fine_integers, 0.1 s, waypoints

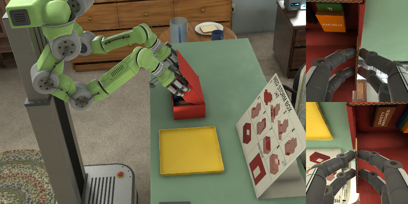R 534 -101 154, 68 1 -73, -2 100 0, 2, tips 18 -9 147, 18 9 146, -18 9 146, -18 -9 146. L 528 113 155, 68 1 -73, -2 100 0, 2, tips 18 9 147, 18 -9 147, -18 -10 146, -18 8 147. Base. Camera 453 -1561 1172, -4 81 -59, 100 -1 -8
53360,-10134,15412,-252,23934,86,201,1831,-935,14654,1842,865,14618,-1842,880,14561,-1842,-945,14635,52845,11319,15451,-223,23942,78,221,1831,926,14666,1842,-895,14693,-1842,-1045,14608,-1842,777,14740,0,0,0

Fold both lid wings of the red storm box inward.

53426,-10152,15295,-229,23889,84,1546,1831,-1735,14654,1842,1665,14718,-1842,1580,14661,-1842,-1745,14635,52889,11294,15377,-267,23877,85,1617,1831,1826,14566,1842,-1695,14593,-1842,-1845,14609,-1842,1877,14540,-28,39,-1
